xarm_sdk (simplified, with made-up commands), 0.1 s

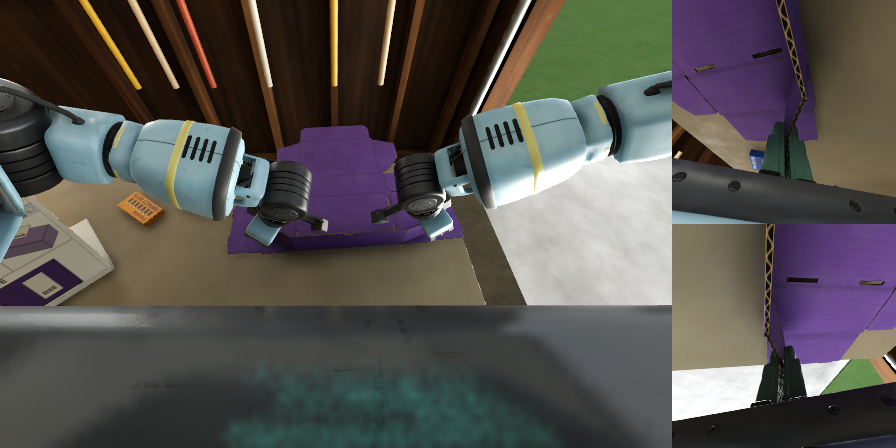R 449 -208 918, 24 -39 -89, 92 39 8, 2. L 434 156 919, 25 40 -88, -91 41 -7, 2. Base. Head 0 56. Camera 123 0 1399, 56 0 -83, 0 -100 0
right.set_servo_cartesian([449.0, -207.8, 917.5, 175.0, 26.7, 110.9])
right.set_gripper_position(18)
left.set_servo_cartesian([433.8, 155.8, 919.4, -175.2, 27.8, -112.1])
left.set_gripper_position(18)
base.move(0.0, 0.0, 0.0)
head.move(-0.1, 56.0)

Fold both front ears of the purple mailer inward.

right.set_servo_cartesian([472.0, -187.9, 918.4, 176.1, 28.1, 139.2])
right.set_gripper_position(0)
left.set_servo_cartesian([456.4, 135.3, 920.2, -176.6, 29.6, -140.1])
left.set_gripper_position(0)
base.move(-0.1, -0.1, 0.0)
head.move(0.0, 56.0)
